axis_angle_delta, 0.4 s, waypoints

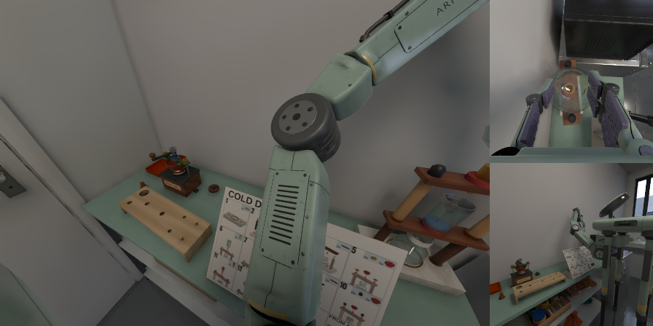R 691 -284 1278, 2 -58 -81, -100 -5 1, 50. Base. Camera 235 38 1347, 73 36 -57, 44 -90 0

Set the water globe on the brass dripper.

position: 0.4 -0.9 -0.3; rotation: -0.51 -0.74 0.43 0.5; gripper: 3.6
base: 0.0 0.0 0.0
